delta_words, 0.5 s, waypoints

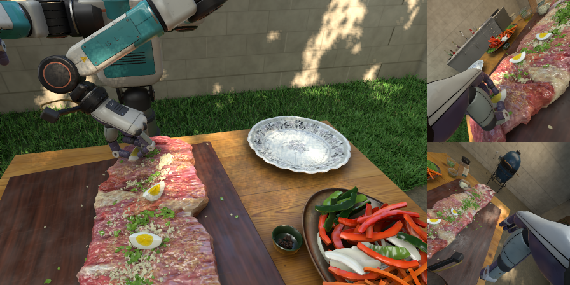R -328 138 386, 0 100 0, 20 0 -98, 93, tips 15 -10 122, 21 103 119, 4 105 123, -13 105 119, -28 101 98. L -174 378 488, 9 100 -1, -98 9 15, 2, tips 18 -31 105, 19 -63 104, 7 -32 73, -8 -29 66, -17 -31 59. Camera 1250, 0 57 82, 100 0 0

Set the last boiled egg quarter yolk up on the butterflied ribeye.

R right 0 tipaway 0 L left 1 down 14 near 1 tipright 1 close 1t500497498i501506498m500500500r500499499l501500501
